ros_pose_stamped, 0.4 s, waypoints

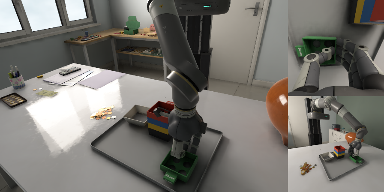R 689 106 796, -15 -4 -99, -97 20 14, 0, tips 0 -13 175, 30 8 178, 0 8 178, -30 8 178. Base. Camera 1156 199 1269, -79 -38 -48, -39 92 -8
pose: {position: {x: 0.6887, y: 0.1062, z: 0.7956}, orientation: {x: 0.630, y: -0.773, z: -0.032, w: 0.069}}
gripper: {position: 0.0000}
thumb: {thumb_x: 0.0000, thumb_y: -0.0133, thumb_z: 0.1751}
index: {index_x: 0.0303, index_y: 0.0082, index_z: 0.1777}
middle: {middle_x: 0.0000, middle_y: 0.0081, middle_z: 0.1775}
ring: {ring_x: -0.0303, ring_y: 0.0080, ring_z: 0.1776}
base: {forward: 0.0000, left: 0.0000, turn_left: 0.000}

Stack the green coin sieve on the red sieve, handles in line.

pose: {position: {x: 0.6870, y: 0.1039, z: 0.8486}, orientation: {x: 0.704, y: -0.706, z: -0.025, w: 0.072}}
thumb: {thumb_x: 0.0000, thumb_y: 0.0126, thumb_z: 0.1608}
index: {index_x: 0.0303, index_y: -0.0051, index_z: 0.1714}
middle: {middle_x: 0.0000, middle_y: -0.0042, middle_z: 0.1713}
ring: {ring_x: -0.0303, ring_y: -0.0053, ring_z: 0.1713}
